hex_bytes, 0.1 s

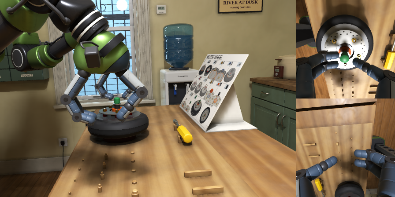R -77 116 414, 0 100 0, -99 0 -10, 35, tips 0 -26 130, 12 26 131, -12 25 131. L -105 143 783, 0 100 1, 100 0 -4, 28, tips 0 23 130, 12 -22 131, -12 -22 131. Base. Camera 284, -1 18 98, 100 4 0

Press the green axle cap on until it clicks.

800800800800800800B8F800800800800800800800800800805802820800800800C78800800800800800800800800800800800800
